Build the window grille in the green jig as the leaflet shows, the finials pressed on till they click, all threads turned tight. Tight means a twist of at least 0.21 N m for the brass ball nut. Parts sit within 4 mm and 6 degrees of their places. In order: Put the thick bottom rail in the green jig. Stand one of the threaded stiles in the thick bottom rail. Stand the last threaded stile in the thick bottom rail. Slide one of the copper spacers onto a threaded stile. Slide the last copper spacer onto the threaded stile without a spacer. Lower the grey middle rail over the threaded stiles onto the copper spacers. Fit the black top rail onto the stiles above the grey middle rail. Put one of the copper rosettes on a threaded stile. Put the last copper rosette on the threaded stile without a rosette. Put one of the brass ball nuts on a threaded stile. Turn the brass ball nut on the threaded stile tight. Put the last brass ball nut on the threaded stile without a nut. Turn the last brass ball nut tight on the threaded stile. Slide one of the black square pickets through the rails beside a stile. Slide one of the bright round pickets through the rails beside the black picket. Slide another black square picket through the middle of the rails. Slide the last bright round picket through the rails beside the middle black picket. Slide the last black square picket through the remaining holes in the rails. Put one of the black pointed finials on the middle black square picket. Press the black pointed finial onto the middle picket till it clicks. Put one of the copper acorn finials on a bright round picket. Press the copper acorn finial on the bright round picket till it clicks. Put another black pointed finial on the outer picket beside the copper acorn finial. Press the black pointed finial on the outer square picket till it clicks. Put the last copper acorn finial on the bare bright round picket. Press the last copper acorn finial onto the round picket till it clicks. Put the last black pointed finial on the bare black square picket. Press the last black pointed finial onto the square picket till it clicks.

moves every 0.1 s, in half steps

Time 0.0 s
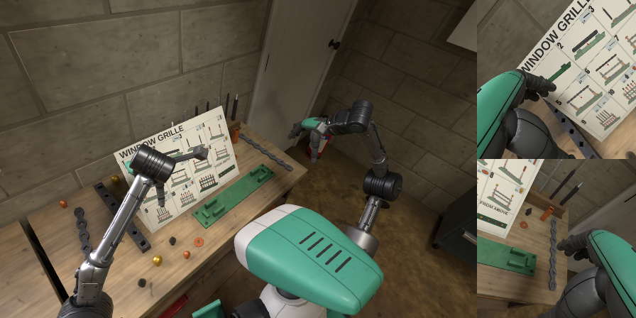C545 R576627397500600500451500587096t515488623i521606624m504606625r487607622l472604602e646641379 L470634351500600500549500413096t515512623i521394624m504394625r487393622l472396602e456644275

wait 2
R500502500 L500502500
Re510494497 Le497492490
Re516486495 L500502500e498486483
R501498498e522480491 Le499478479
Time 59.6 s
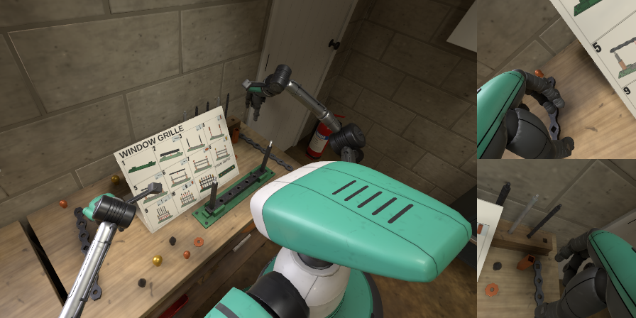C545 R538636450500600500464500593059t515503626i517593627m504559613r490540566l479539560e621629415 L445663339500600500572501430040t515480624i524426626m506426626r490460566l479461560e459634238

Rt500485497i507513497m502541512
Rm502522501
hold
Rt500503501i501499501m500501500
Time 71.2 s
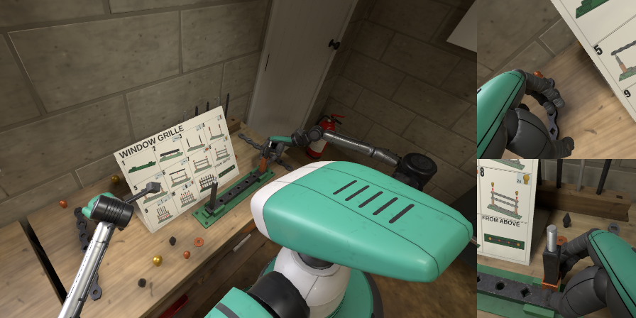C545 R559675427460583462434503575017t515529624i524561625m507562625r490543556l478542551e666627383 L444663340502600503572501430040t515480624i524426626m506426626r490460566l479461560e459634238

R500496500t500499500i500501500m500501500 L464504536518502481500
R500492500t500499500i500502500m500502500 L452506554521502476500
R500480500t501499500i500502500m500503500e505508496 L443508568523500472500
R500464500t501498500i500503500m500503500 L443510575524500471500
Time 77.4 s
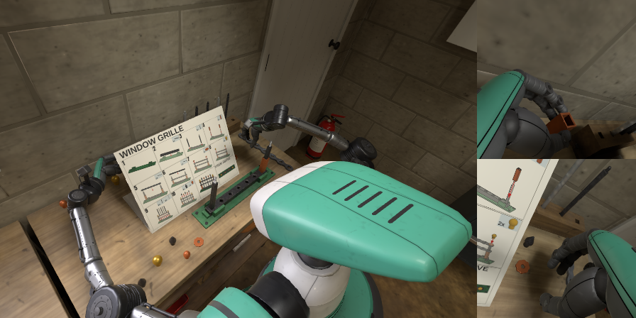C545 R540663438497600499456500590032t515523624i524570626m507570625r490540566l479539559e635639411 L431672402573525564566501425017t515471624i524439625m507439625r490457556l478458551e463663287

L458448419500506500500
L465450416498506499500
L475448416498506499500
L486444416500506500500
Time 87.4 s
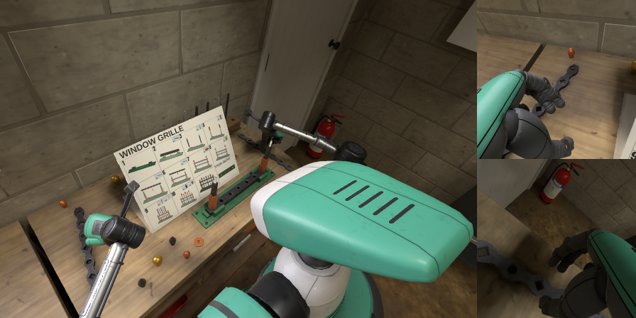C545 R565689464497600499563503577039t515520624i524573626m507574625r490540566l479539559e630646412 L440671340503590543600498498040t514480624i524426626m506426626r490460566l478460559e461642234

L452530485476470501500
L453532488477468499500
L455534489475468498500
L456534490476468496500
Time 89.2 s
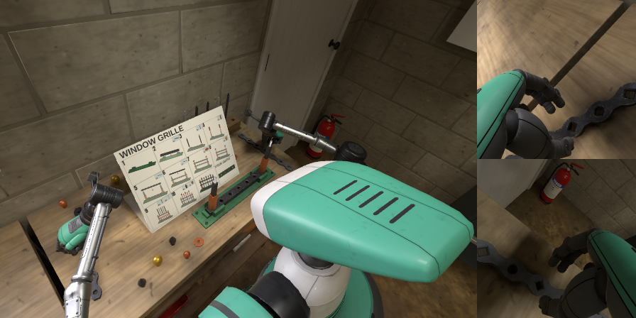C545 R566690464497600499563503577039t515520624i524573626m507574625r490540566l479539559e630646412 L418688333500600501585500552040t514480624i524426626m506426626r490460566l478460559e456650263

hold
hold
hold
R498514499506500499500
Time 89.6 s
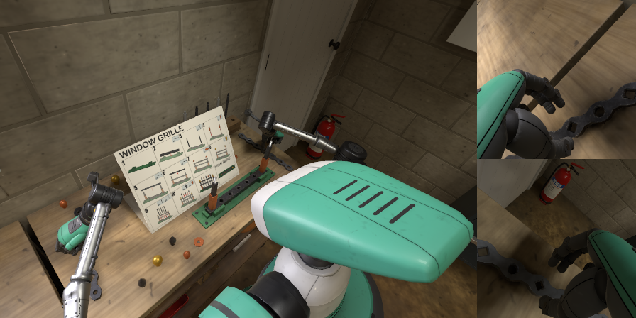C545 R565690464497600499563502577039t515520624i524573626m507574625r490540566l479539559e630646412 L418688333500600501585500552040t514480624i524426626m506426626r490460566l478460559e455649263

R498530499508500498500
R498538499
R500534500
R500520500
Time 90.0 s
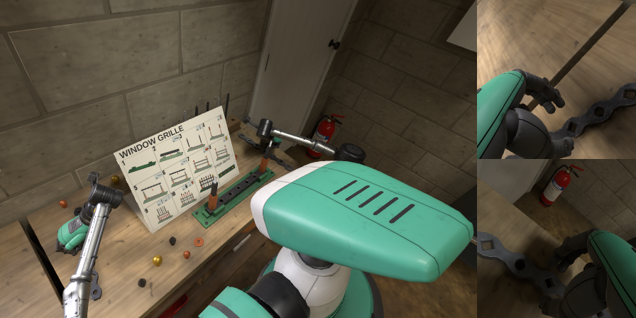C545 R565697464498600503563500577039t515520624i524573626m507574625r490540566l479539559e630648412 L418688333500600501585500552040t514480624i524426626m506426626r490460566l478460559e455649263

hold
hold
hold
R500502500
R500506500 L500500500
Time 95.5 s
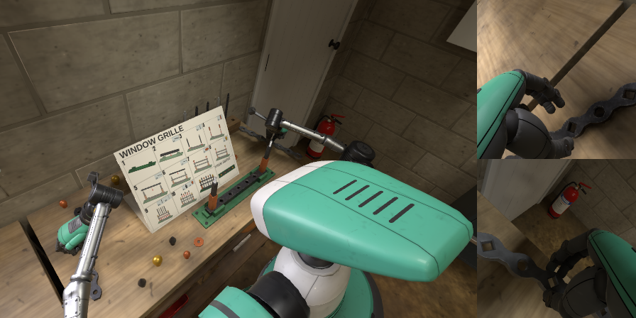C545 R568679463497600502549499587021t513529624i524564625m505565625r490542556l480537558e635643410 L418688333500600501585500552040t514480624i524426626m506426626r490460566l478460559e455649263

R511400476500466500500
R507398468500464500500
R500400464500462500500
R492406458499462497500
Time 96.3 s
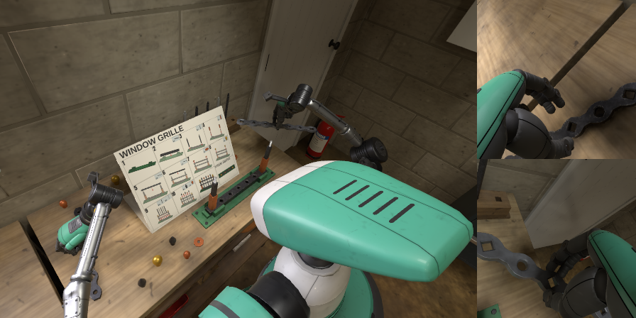C545 R564643446498600502498498600021t513529624i524564625m505566625r490542556l480537558e641635408 L418689333500600501585500552040t514480624i524426626m506426626r490460566l478460559e455649263

R461442436500462500500e477490513
R457452431500464500500
R452460427501464498500
R448472422501462498500
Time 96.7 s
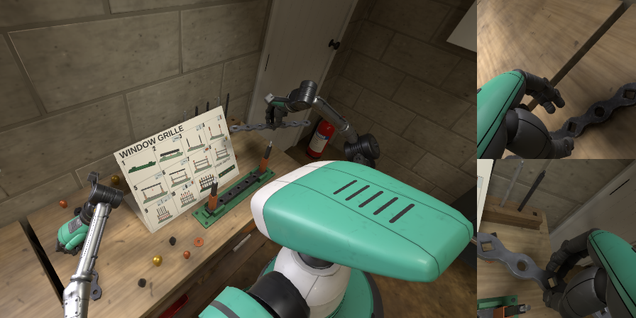C545 R555634431499600502471498596021t513529624i524564625m505566625r490542556l480537558e635634411 L418688333500600501585500552040t514480624i524426626m506426626r490460566l478460559e455649263

R445480420500462500500e463490516
R444492419500462500500e467490514
R444504419500464500500e462494513
R445518420501464498500e462502513
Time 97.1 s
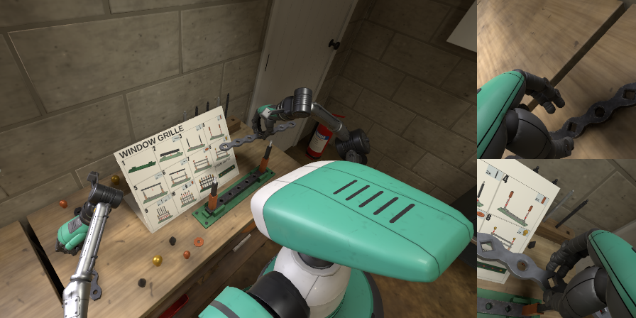C545 R543634414498600502446497584021t513529624i524564625m505566625r490542556l480537558e627632414 L418688333500600501585500552040t514480624i524426626m506426626r490460566l478460559e455649263

R448528427500466500500
R459532439500472500500
R471532454500478500500
R482528469500484500500
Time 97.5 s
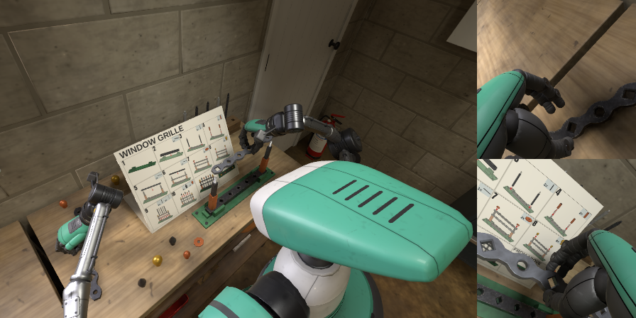C545 R535642402499600503431497572021t513529624i524564625m505566625r490542556l480537558e621634416 L418689333500600501585500552040t514480624i524426626m506426626r490460566l478460559e455649263

R491524482500490500500
R497512493
R501502498
hold
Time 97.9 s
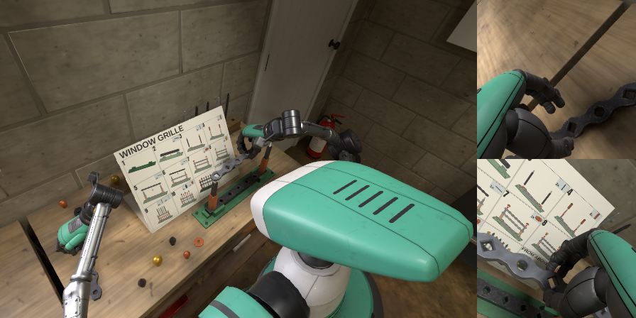C545 R534644401499600503429497570021t513529624i524564625m505566625r490542556l480537558e621636416 L418689333500600501585500552040t514480624i524426626m506426626r490460566l478460559e455649263

hold
R500498500497502501500
R500502500492502502500
R500506500492502502500
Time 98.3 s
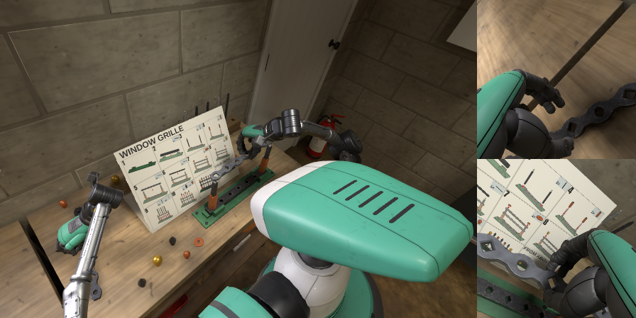C545 R534645401498600499430499571021t513529624i524564625m505566625r490542556l480537558e622636415 L418689333500600501585500552040t514480624i524426626m506426626r490460566l478460559e455649263

R501508498494502501500
R501508498
R501506498
R501506498
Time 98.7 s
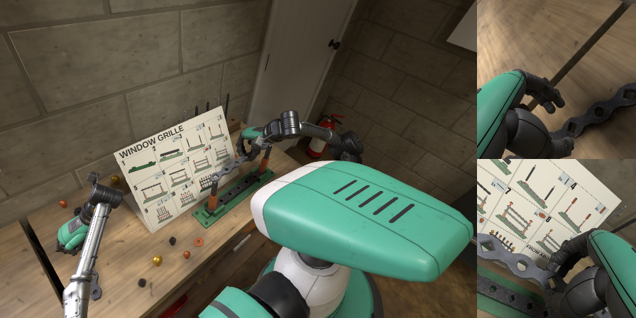C545 R534648400498600498430500572021t513529624i524564625m505566625r490542556l480537558e623637415 L418689333500600501585500552040t514480624i524426626m506426626r490460566l478460559e455649263

R501506498
R500506500
R500506500
R500506500
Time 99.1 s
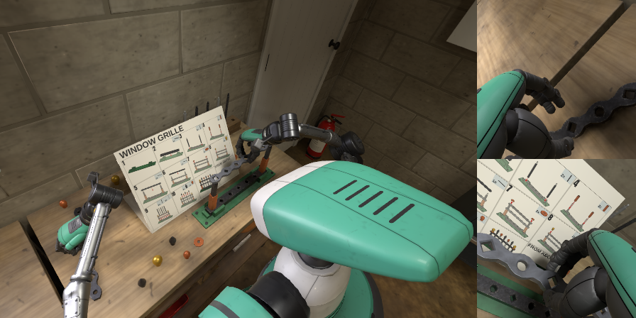C545 R534649400498600498430500572021t513529624i524564625m505566625r490542556l480537558e624637415 L418689333500600501585500552040t514480624i524426626m506426626r490460566l478460559e455649263

R501506498
R501506498
R501506498
R500504500
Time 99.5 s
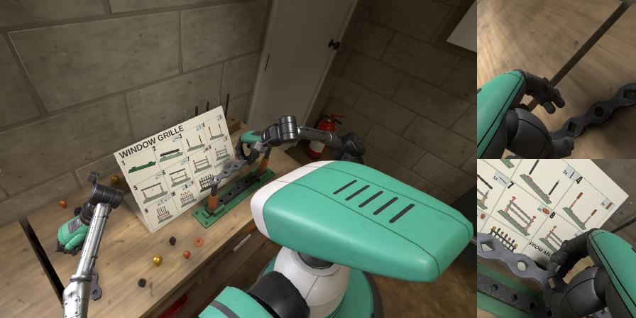C545 R534652400498600498430500572021t513529624i524564625m505566625r490542556l480537558e625638415 L418689333500600501585500552040t514480624i524426626m506426626r490460566l478460559e455649263

R500504500
R501506498
R501506498
R501504498
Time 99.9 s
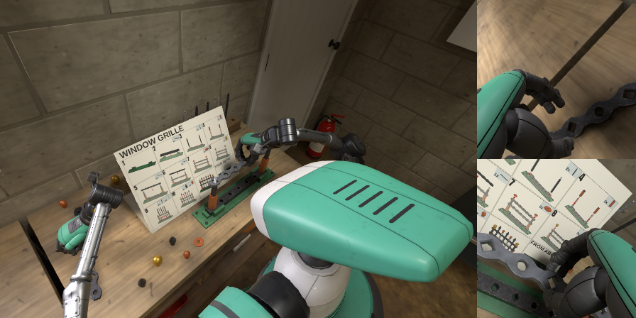C545 R534654400498600498430500572021t513529624i524564625m505566625r490542556l480537558e626638414 L418689333500600501585500552040t514480624i524426626m506426626r490460566l478460559e455649263

R500504500
R500504500
hold
hold
hold
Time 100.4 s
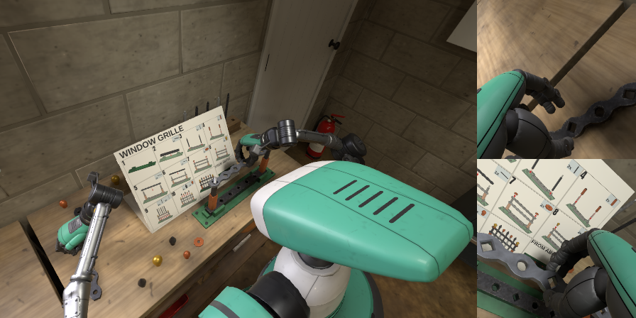C545 R534655401498600498430500572021t513529624i524564625m505566625r490542556l480537558e626639414 L418689333500600501585500552040t514480624i524426626m506426626r490460566l478460559e455649263

R501514498
R501534498
R501550498
R501552498
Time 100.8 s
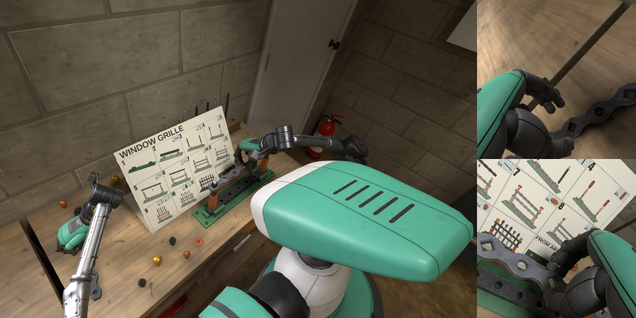C545 R534661400498600498430500572021t513529624i524564625m505566625r490542556l480537558e629640413 L418689333500600501585500552040t514480624i524426626m506426626r490460566l478460559e455649263

R501544498
R501528498
R500512500501500498500
hold
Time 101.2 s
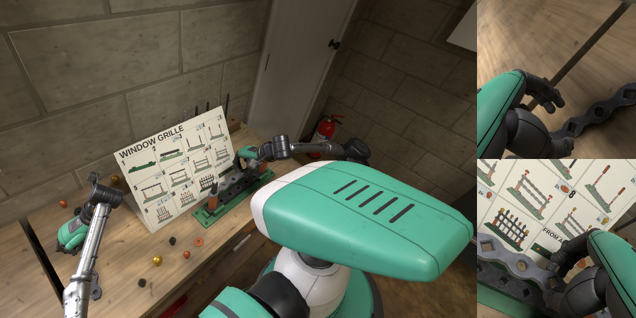C545 R534669400498600498430500572021t513529624i524564625m505566625r490542556l480537558e631642412 L418688333500600501585500552040t514480624i524426626m506426626r490460566l478460559e455649263

hold
hold
R501496498
R501498498t503525491i498486495m500488495l500499501 L501500498
Rt501509498i499495499m500496499 L503514499499500502500
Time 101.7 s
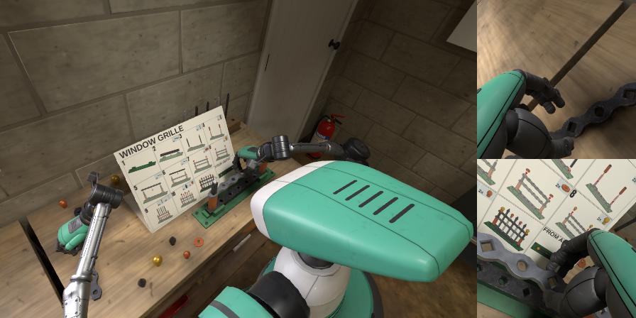C545 R534669400498600498430500572022t513528624i524564625m505566625r490542556l480536558e631642412 L418689333500600501585500552040t514480624i524426626m506426626r490460566l478460559e455649263

R500496500t500499500i500501500m500501500l500501500 L504530501
R500494500t500499500m500501500l500501499 L504538501
R500492500t500499500i500502500m500502500 L501534498
R502480501t500499500i500502500m500502500l501500500 L501520498501500503500
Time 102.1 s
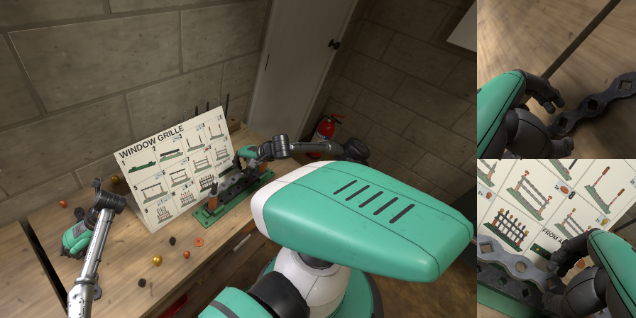C545 R534668400498600498430500572026t513526624i524566625m505568625r489542556l479537558e630642412 L418696333499600500585501552040t514480624i524426626m506426626r490460566l478460559e456651263

R504466505t501495500i500506500m500505500r500499502
R511458524500502500500t501493500i500507500m500506500l501501501
R517458543t501495500m501504500r500498506l500502501
R525454563500504500500t501498500m501502500r500499504l500502501 L500498500
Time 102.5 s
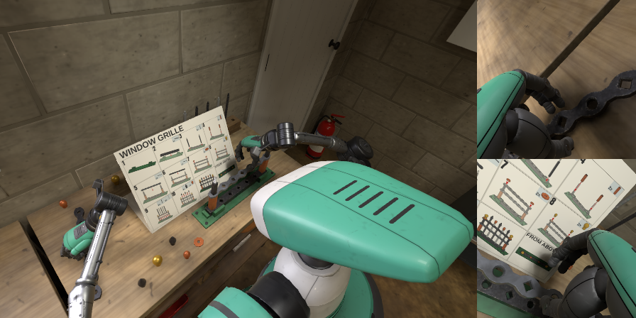C545 R536659407498600498431500572038t514520624i524573625m506573625r490541560l479538559e632640412 L418696333498600501585501552040t514480624i524426626m506426626r490460566l478460559e456652262

R528448574498506499500
R530442578498506499500t501500500r501498503e524476489
R529440579500506500500r501498503e514480493
R527436578500510500500r500499503
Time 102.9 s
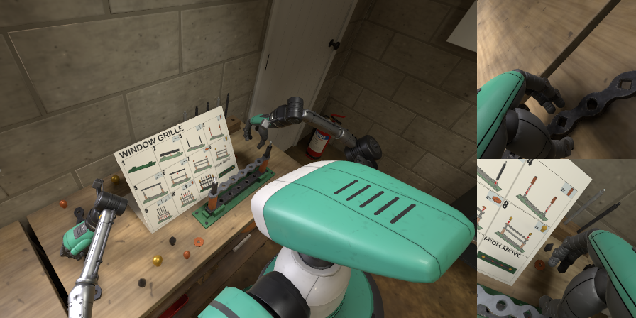C545 R542647423498600497435501576039t515520624i524574625m506574625r491539563l479539559e637635410 L418696333498600501585501552040t514480624i524426626m506426626r490460566l478460559e456652262

R527438575499514502500
R527440578500518500500r500501501
R529446579502522501500r500501501
R529458575502522501500r500501501
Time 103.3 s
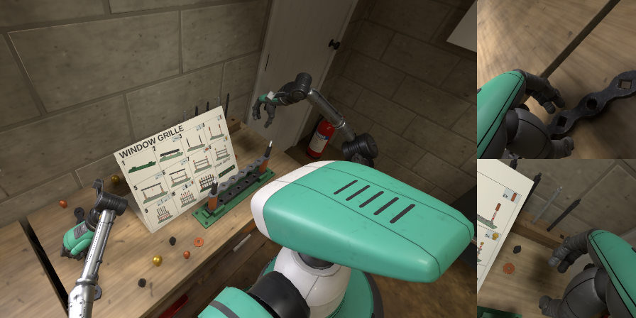C545 R548635440497600497445501584039t515520624i524574625m506574625r490540565l479539559e634634411 L418696333498600501585501552040t514480624i524426626m506426626r490460566l478460559e456652262

R528472567502520501500r500501501
R522488550502516501500
R514496536503512499500r500500501
R509500518
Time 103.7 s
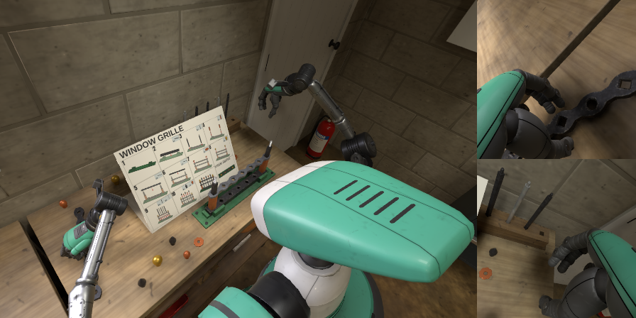C545 R552633450497600498454500589039t515520624i524574625m506574625r490540566l479539559e633634412 L418696333498600501585501552040t514480624i524426626m506426626r490460566l478460559e456652262

R503498507500502500500
R500498500
hold
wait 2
L500502500
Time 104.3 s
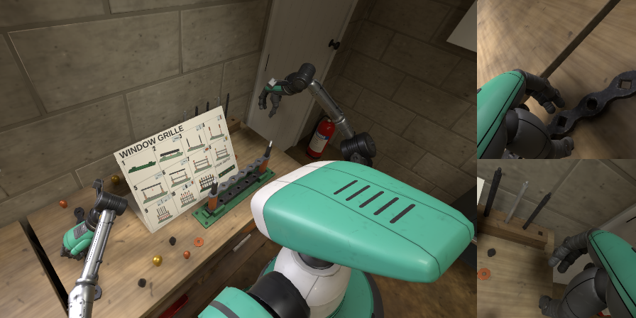C545 R552633450497600498455500589039t515520624i524574625m506574625r490540566l479539559e632634412 L418696333498600501585501552040t514480624i524426626m506426626r490460566l478460559e456652262

L500506500
L500510500
L500510500499502497500
L500500500500500500500t501500500
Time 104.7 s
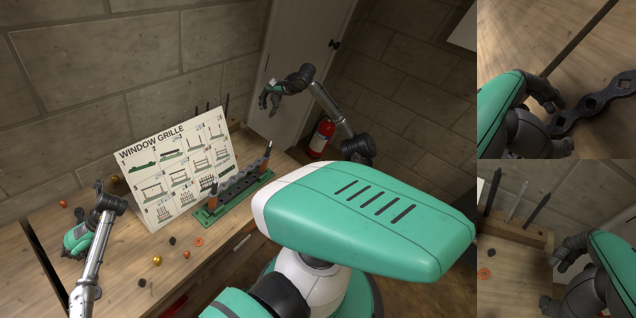C545 R552633450496600498455500589039t515520624i524574625m506574625r490540566l479539559e632634412 L418697333498600501586501552039t515480624i524426626m506426625r490460566l478460559e456652262

L500498500500500500500
hold
hold
Lm501500500
hold
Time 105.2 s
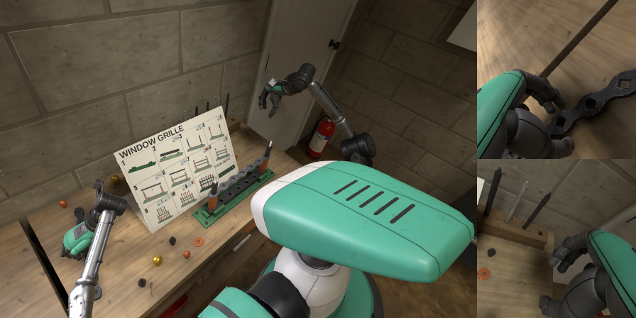C545 R552633450497600498455500589039t515520624i524574625m506574625r490540566l479539559e632634412 L418697333498600501586501552040t515480624i524426626m507426626r490460566l478460559e456652262

L500500500t500496500i500505500m500505500
Lt500495500i500506500m500506500
Lt500495500i500506500m499506500
Lt500495500i500506500m500506500
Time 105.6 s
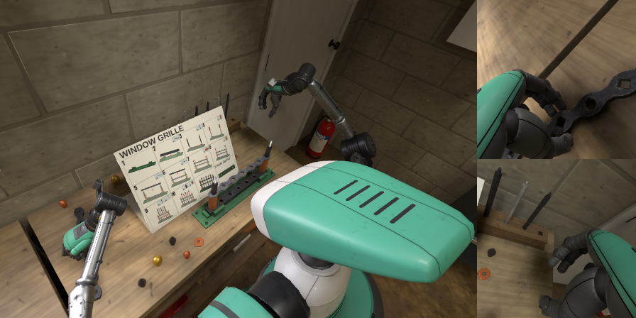C545 R552633450497600498455500589039t515520624i524574625m506574625r490540566l479539559e632634412 L418697333498600501586501552029t515476624i524432626m506432626r490460566l478460559e456652262

Lt500496500i500506500m500506500
Lt500496500i500501500m500501500
Lt500497499i499503499m500502499
Lt501483495i498509497m499508496r500500498l501500499
Lt503472490i497516495m499515494r500500497l501500497
Lt504467486i497519493m499518492
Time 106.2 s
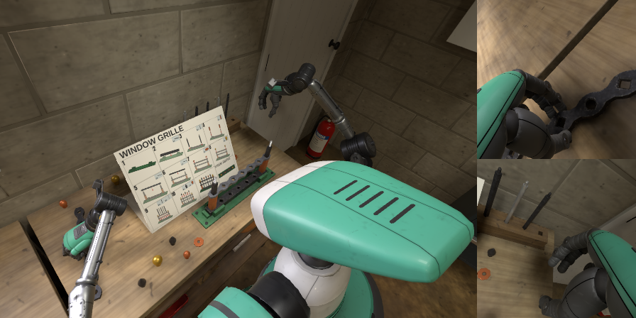C545 R552633450497600498455500589039t515520624i524574625m506574625r490540566l479539559e632634412 L418697333498600501586501552022t515472624i524435626m506435625r490460564l479460558e456652262

Lr500500497
Lt504467486i498519493r500500497l500500498
Ll500500498
Lr500500497l500499498
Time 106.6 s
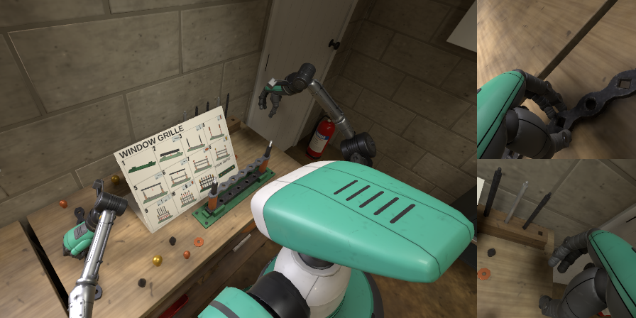C545 R552633450497600498455500589039t515520624i524574625m506574625r490540566l479539559e632634412 L418697333498600501586501552021t515471624i525435625m506435625r490460561l479460555e456652262

hold
Lr500499498l502502502
Ll502502502
Ll502502502
Ll502502503
hold
Ll502502503
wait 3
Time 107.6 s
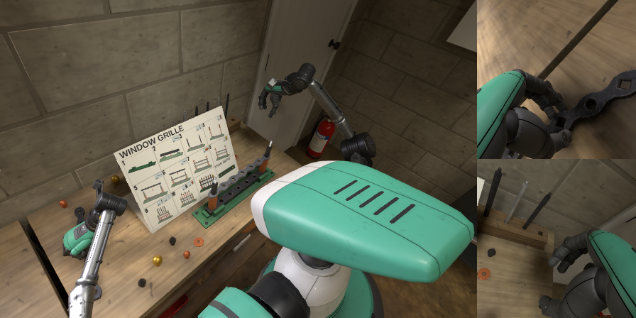C545 R552633450497600498455500589039t515520624i524574625m506574625r490540566l479539559e632634412 L418697333498600501586501552021t515471624i525435625m506435625r491459559l481464559e456652262

hold
L501484498
L501472498
L500464500500500500500
L500466500
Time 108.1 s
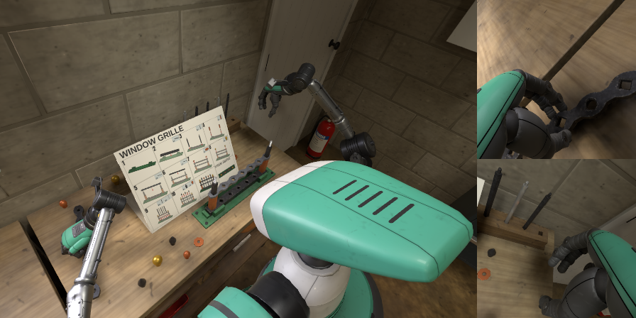C545 R552633450497600498455500589039t515520624i524574625m506574625r490540566l479539559e632634412 L418693333499600500586501552021t515471624i525435625m506435625r491459559l481464559e456651262

L502476501
hold
hold
hold
